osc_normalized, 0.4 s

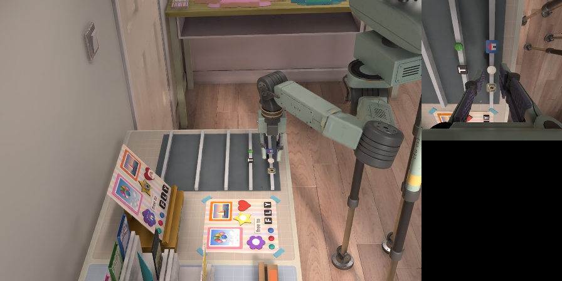R 525 -35 49, 0 0 -100, -93 37 0, 30. Base. Camera 1050 1100 1031, -22 -77 -60, -95 32 -6

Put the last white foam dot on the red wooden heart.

[0.000, -0.002, -0.077, 0.000, 0.000, 0.000, 0.49, 0.000, 0.000, 0.000]
